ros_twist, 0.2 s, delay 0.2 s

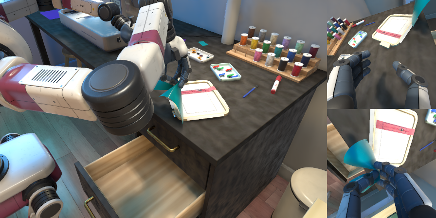R 636 -401 505, 27 -14 -95, 90 -32 30, 0, tips 0 -15 143, 23 -8 143, 0 2 147, -23 -8 143. L 754 -114 476, 28 -78 -56, -92 -6 -38, 52, tips 0 36 145, 23 -34 147, 0 -34 147, -23 -34 146. Camera 158 -850 889, 54 59 -61, 74 -67 0

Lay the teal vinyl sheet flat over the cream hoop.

right_twist: {linear: {x: 0.227, y: -0.022, z: -0.020}, angular: {x: -0.07, y: -0.27, z: -0.30}}
right_gripper: {position: 0.000}
right_thumb: {thumb_x: 0.000, thumb_y: 0.000, thumb_z: 0.000}
right_index: {index_x: 0.000, index_y: 0.000, index_z: 0.000}
right_middle: {middle_x: 0.000, middle_y: 0.000, middle_z: 0.000}
right_ring: {ring_x: 0.000, ring_y: 0.000, ring_z: 0.000}
left_twist: {linear: {x: 0.000, y: 0.000, z: 0.000}, angular: {x: 0.00, y: 0.00, z: 0.00}}
left_gripper: {position: 0.053}
left_thumb: {thumb_x: 0.000, thumb_y: 0.000, thumb_z: 0.000}
left_index: {index_x: 0.000, index_y: 0.000, index_z: 0.000}
left_middle: {middle_x: 0.000, middle_y: 0.000, middle_z: 0.000}
left_ring: {ring_x: 0.000, ring_y: 0.000, ring_z: 0.000}
